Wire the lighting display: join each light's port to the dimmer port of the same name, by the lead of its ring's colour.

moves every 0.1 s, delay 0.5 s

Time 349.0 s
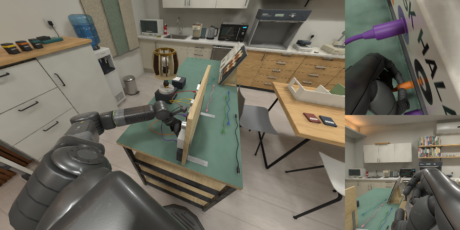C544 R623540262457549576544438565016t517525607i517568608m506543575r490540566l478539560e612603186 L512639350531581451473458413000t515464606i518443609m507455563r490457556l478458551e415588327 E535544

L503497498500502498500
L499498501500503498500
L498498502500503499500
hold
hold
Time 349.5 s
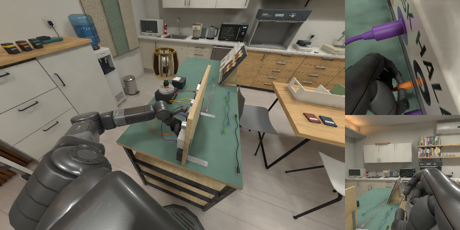C544 R623539262457549576544438565016t517525607i517568608m506543575r490540566l478539560e613603186 L512639349531581451473458413000t515464606i518443609m507455563r490457556l478458551e415588327 E535544

hold
L499499500500500500500
hold
hold
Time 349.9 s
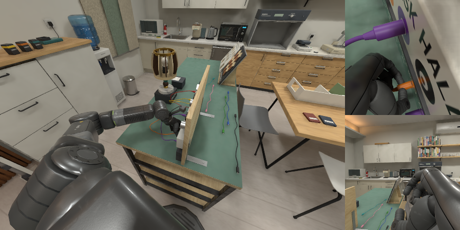C544 R623540262457549576544438565016t517525607i517568608m506543575r490540566l478539560e612603187 L511639350531581450470458414000t516464606i518443609m507455563r490457556l478458551e413588327 E535544

hold
L499499500
hold
hold
hold
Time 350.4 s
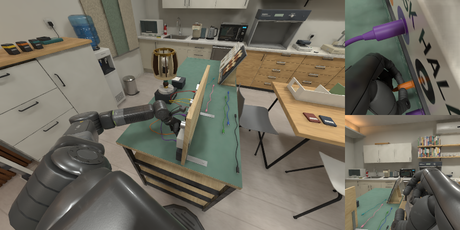C544 R623540262457549576544438565016t517525607i517568608m506543575r490540566l478539560e612603187 L511639350530581450470458414000t517464606i518444609m507455563r490457556l478458551e413588327 E535544

Lt504476484i506524481
Lt502488493i503513492
L499498501t500501500i500501500
L499497501i500499500
Lt500502500i500498500
Lt500502499i500498499
Lt500503500i500497499
Lt500508500i499490499m500501505r500500503l500501501
Lt500507501i499491499m500502507r500502506l501502505
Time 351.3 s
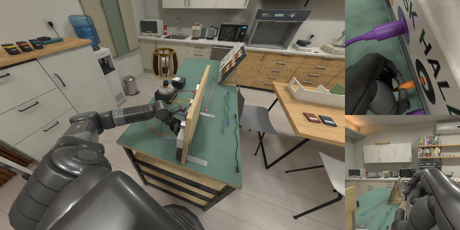C544 R623540262457549576544438565016t517525607i517568608m506543575r490540566l478539560e612603187 L511639351530581450470458414002t517466607i518443609m507455563r490457556l478458551e414588327 E535544

Lt500505500m500502507r500501504l500502503
Lm500500506r500502505l501502506
Lm500500505r500502503l500501504
Lr500502503
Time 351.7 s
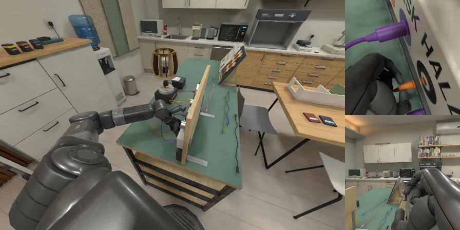C544 R623540262457549576544438565016t517525607i517568608m506543575r490540566l478539560e612603187 L511638351531581450470458414006t517468606i518440609m507455563r490457556l478458551e414587327 E535544

L497492501r500501503l500500502
L493482502
L482472507
L469468511
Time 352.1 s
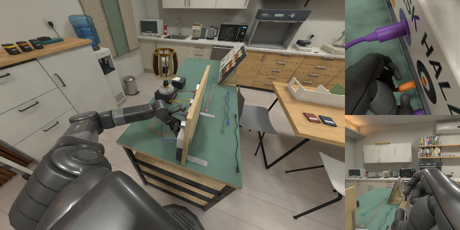C544 R623540262457549576544438565016t517525607i517568608m506543575r490540566l478539560e612603187 L511638351531581450470458414015t517475607i517432608m507457571r490459562l479461556e414587327 E535544

L457471516
L450478517500500499500
L452477517502496498500
L459468515506491497500
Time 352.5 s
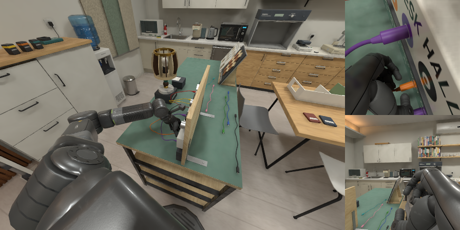C544 R623540262457549576544438565016t517525607i517568608m506543575r490540566l478539560e612603187 L509634351531581450470458414015t517475606i517431608m507457574r490460566l478461559e411584327 E535544

L474460516508488497500
L490457523509486497500
L504466534509486497500
L509479546509486498500
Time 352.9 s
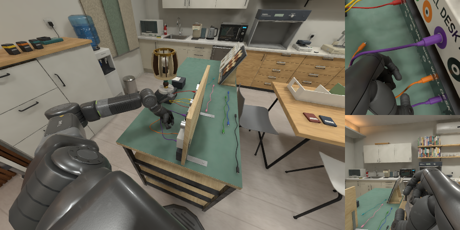C544 R623540262457549576544438565016t517525607i517568608m506543575r490540566l478539560e612603187 L493624357531581450470459414015t517475606i517431608m507457574r490460566l478461559e398569322 E535544

L510494553509487498500
L510504554509487499500
L510517548510487499500
L508532538510486499500
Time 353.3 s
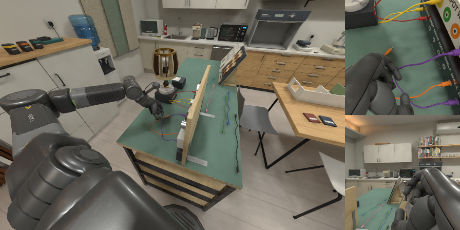C544 R623540262457549576544438565016t517525607i517568608m506543575r490540566l478539560e612603187 L485609366542584465484469406015t517475606i517431608m507457574r490460566l478461559e394558318 E535544

L505545524511486500500
L502554511511486501500
L501557505509488501500e508526496
L500559506507491500500
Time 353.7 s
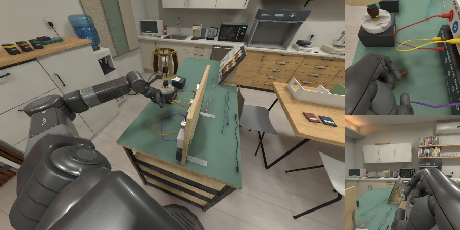C544 R623540262457549576544438565016t517525607i517568608m506543575r490540566l478539560e612603187 L488607386548586484500481402015t517475606i517431608m507457574r490460566l478461559e402571324 E535544

L499550509505494500500
L499538509
L499521507
L499509503
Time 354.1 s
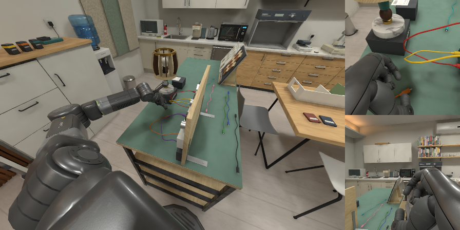C544 R623540262457549576544438565016t517525607i517568608m506543575r490540566l478539560e612603187 L490625396550587505518495402015t517475606i517431608m507457574r490460566l478461559e406581324 E535544

hold
L500499499
hold
L500501500
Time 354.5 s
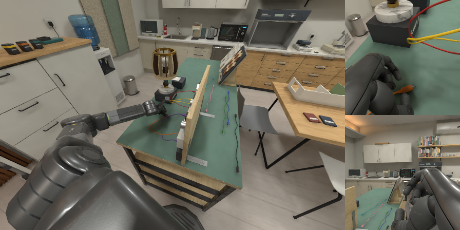C544 R623540262457549576544438565016t517525607i517568608m506543575r490540566l478539560e612603187 L490643400549586513525500403015t517475606i517431608m507457574r490460566l478461559e410590323 E535544

L501506503
L501512506
L502518508499499501500
L502520507
L501518505
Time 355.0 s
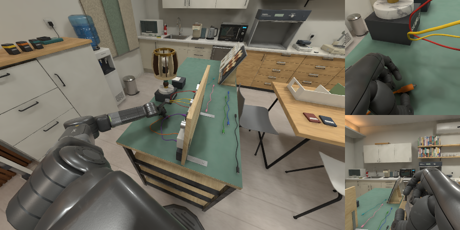C544 R623540262457549576544438565016t517525607i517568608m506543575r490540566l478539560e612603187 L490644400549586513525500403015t517475606i517431608m507457574r490460566l478461559e410590323 E535544

L500512502
L500506500
hold
L499501499500499500500i500501500
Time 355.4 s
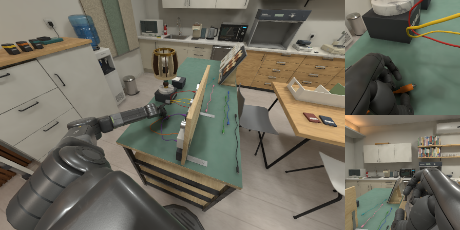C544 R623540262457549576544438565016t517525607i517568608m506543575r490540566l478539560e612603187 L490649403548587512526499403015t517475606i517431608m507457574r490460566l478461559e414594323 E535544

hold
hold
hold
hold
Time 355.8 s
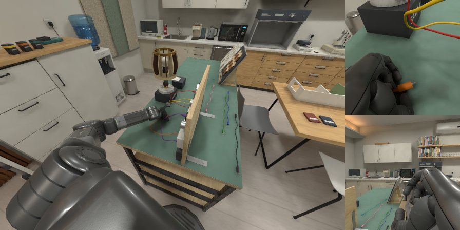C544 R623540262457549576544438565016t517525607i517568608m506543575r490540566l478539560e612603187 L490653404548587513526500403015t517474606i517431608m507457574r490460566l478461559e415595323 E535544

Lt500495500i500505500
hold
hold
Li501505500
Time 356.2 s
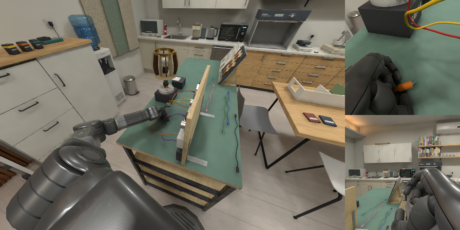C544 R623540262457549576544438565016t517525607i517568608m506543575r490540566l478539560e612603187 L490654404548587513527500404015t517474606i517432607m507457574r490460566l478461559e415596323 E535544

hold
Lt500498500i501505500
Lt500497500i500505500
hold
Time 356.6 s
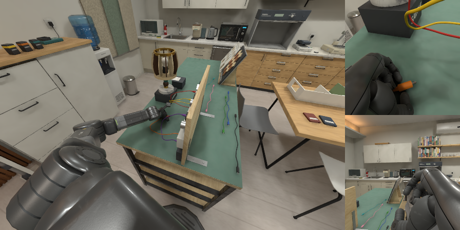C544 R623540262457549576544438565016t517525607i517568608m506543575r490540566l478539560e612603187 L490654404548587513527500404009t518471606i518436607m507457574r490460566l478461559e415596323 E535544

Lt500497500
Lt500495497i501505497
Lt501486492i503513491m500500497r500500498l501500498
Lt503478485i505521484r500500497
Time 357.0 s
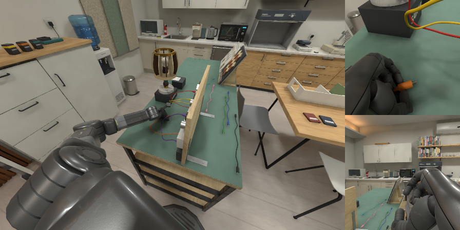C544 R623540262457549576544438565016t517525607i517568608m506543575r490540566l478539560e612603187 L490654404548587513527500404005t518469606i519441607m507457574r490460566l478461559e415596323 E535544

Lt502481490i504518489m500500497l501499497
Lt501486493i503514492m500500497r500500497
Lt501489495i502512494m500500497r500500497l501500498
Lt501486492i503514491m500500497l500500498
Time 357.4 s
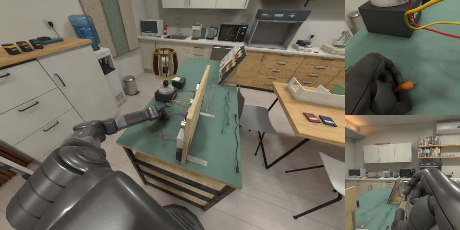C544 R623540262457549576544438565016t517525607i517568608m506543575r490540566l478539560e612603187 L490654404548587513527500404001t518466606i519443607m507457574r490460566l478461559e415596323 E535544

Lt501487493i502514492m500500497r500500497l500500498
Lt502485492i500515491m500500497l500500498
Lt503483490i503517489m500500497r500499497l500499498
L500498500500501500500t503480487i504519486m500500497l500499498
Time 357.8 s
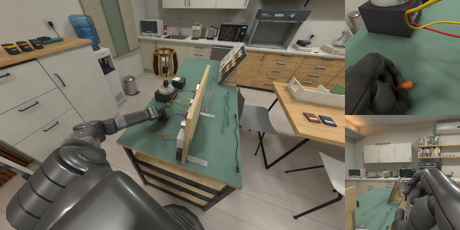C544 R623540262457549576544438565016t517525607i517568608m506543575r490540566l478539560e612603187 L490654404548587513527500404000t518465605i519444607m507457570r490460562l479460556e415596323 E535544

L500487500498504500500t504477485i505521484m500499498
L502474499495507500500t503476484i505522483r500499499l500499498
L506459494492511500500t503479487i505520486m500499499r499499499
L510452486490514500500t503483490i504517489m500499498r499499498e491468511
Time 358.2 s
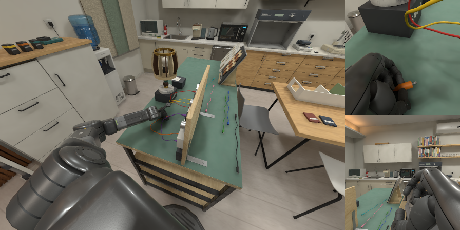C544 R623540262457549576544438565016t517525607i517568608m506543575r490540566l478539560e612603187 L490654404548587513527500404000t517465606i519444607m507457566r490460559l479460553e415596323 E535544

L514450480489516501500t502487493i503513492l500499499e494470511
L516451477489516502500t502486492i503514491r500499499
L518452476489517502500t502483490i504516489r500498499
L518451475489517502500t502481488i504518487m500500501
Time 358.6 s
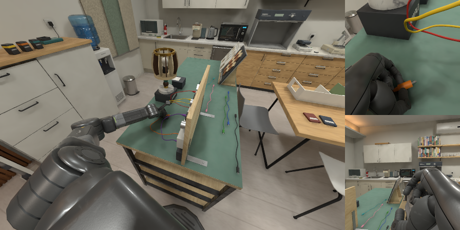C544 R623540262457549576544438565016t517525607i517568608m506543575r490540566l478539560e612603187 L491648403548587506521496402000t518465605i519444607m507456564r490459557l478459551e413590325 E535544

L519453475490516503500t503479486i505520485r500499500l500501501
L521457474490516504500t503477484i505522483
L525468473490517505500
L527482475490516505500
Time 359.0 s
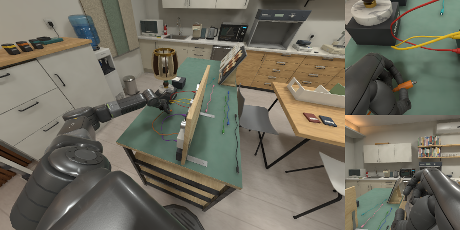C544 R623540262457549576544438565016t517525607i517568608m506543575r490540566l478539560e612603187 L496629394546587484501482402001t518465606i519444607m507455562r490458556l478458550e412580329 E535544

L524500482492513504500t503479486i505521485
L516511491494509503500t502483489i504518488m500499499r500499499l500499499
L507512497t502487492i503514491m500499498r500499498
Lt501490495i502511494r500499499
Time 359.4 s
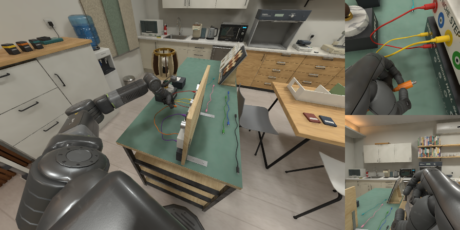C544 R623540262457549576544438565016t517525607i517568608m506543575r490540566l478539560e612603187 L503612384536586463481468407000t518465605i519444607m507455563r490457556l478458551e419577334 E535544

Lm500501500l501500500
Lr500500501
hold
hold
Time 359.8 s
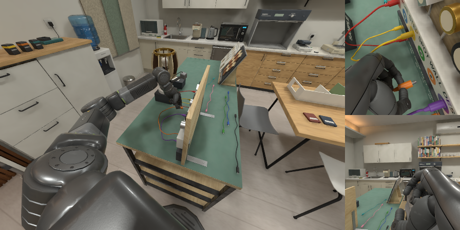C544 R623540262457549576544438565016t517525607i517568608m506543575r490540566l478539560e612603187 L511612377524583450468458415001t518465606i519444608m507454562r490456555l477458550e427579338 E535544

hold
hold
L500500500
hold
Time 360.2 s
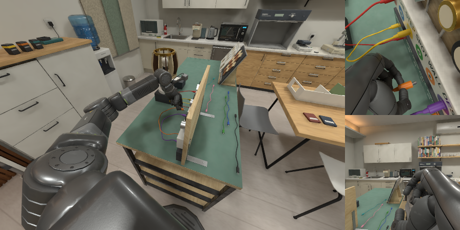C544 R623540262457549576544438565016t517525607i517568608m506543575r490540566l478539560e612603187 L511613377524583450468458415001t518465606i519444608m507455562r490456555l478458550e427580338 E535544

L500499500
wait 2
L502498499
L506496498
L509495496500499500500
L510496496
L509498495
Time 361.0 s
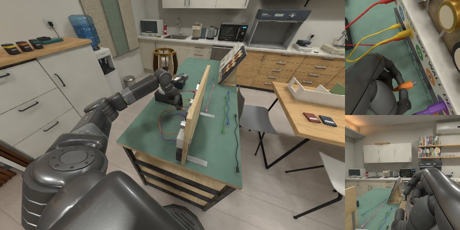C544 R623540262457549576544438565016t517525607i517568608m506543575r490540566l478539560e612603187 L511613377524583450468458415001t518465606i519444608m507455562r490456555l478458550e427580338 E535544

L508499496
L507499497
L506499497
L505499497
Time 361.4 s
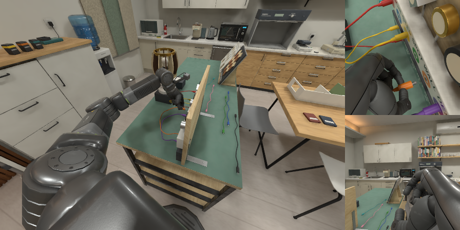C544 R623540262457549576544438565016t517525607i517568608m506543575r490540566l478539560e612603187 L514611376525583450469458415001t518465606i519444608m507455562r490456555l478458550e429580338 E535544

L504499497
L504498497
L505498497500499500500t503487493i503513492m500500501r500501500
L505499497t503484491i503515490
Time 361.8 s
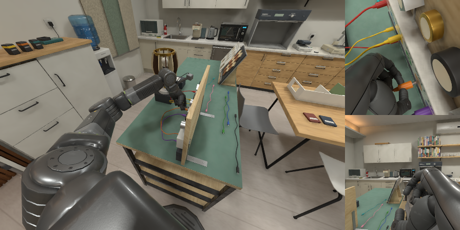C544 R623540262457549576544438565016t517525607i517568608m506543575r490540566l478539560e612603187 L517611375525583450469458415001t518465606i519444608m507455562r490456555l478458550e431580339 E535544

L504499497t503482489i504518488
Lt504479487i505520486
Lt504477485i505521484
Lt505476484i506522483
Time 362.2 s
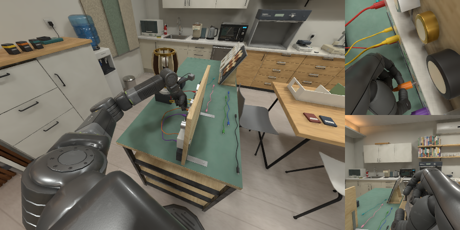C544 R623540262457549576544438565016t517525607i517568608m506543575r490540566l478539560e612603187 L519611374525583450470458415001t517465606i519444608m507455562r490456555l478458550e432581339 E535544

L504499497
L507498495
L510498493500499500500
L511497493500498499500
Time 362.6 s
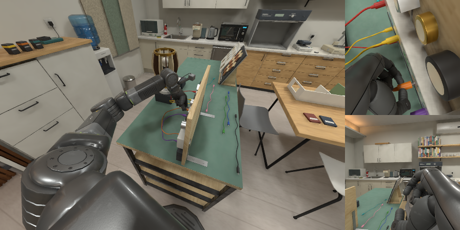C544 R623540262457549576544438565016t517525607i517568608m506543575r490540566l478539560e612603187 L519611374525583450470458414000t517465606i519444608m507455563r490457555l478458550e433581339 E535544

L513497492500498499500
L513497492
L513497492500500500500
hold
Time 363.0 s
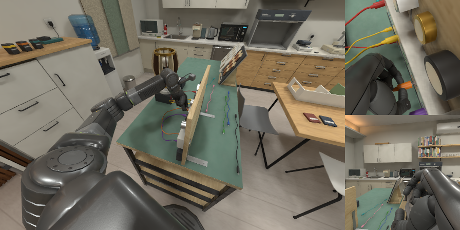C544 R623540262457549576544438565016t517525607i517568608m506543575r490540566l478539560e612603187 L520611374525583450471457414000t517464605i519443608m507455563r490457555l478458550e433581339 E535544

hold
L503497497501503499500
L498497501501505499500
L497498501
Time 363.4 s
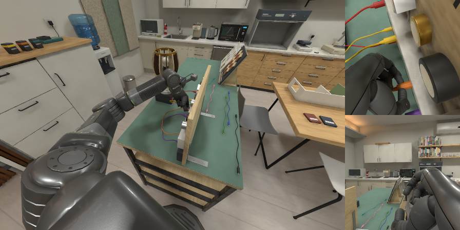C544 R624540262457549576544438565016t517525607i517568608m506543575r490540566l478539560e613603186 L521611373527583451474457413000t516464605i518443608m507455563r490457555l478458550e434581339 E535544

L498497501500502500500
hold
hold
L499499500 B500500500
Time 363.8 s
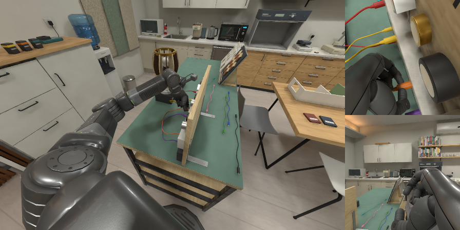C544 R624540262457549576544438565016t517525607i517568608m506543575r490540566l478539560e612603186 L520611373526583451471458414000t517464606i518443608m507455563r490457555l478458550e433581339 E535544

hold
Lt503477483
hold
Lt503479487i505520486
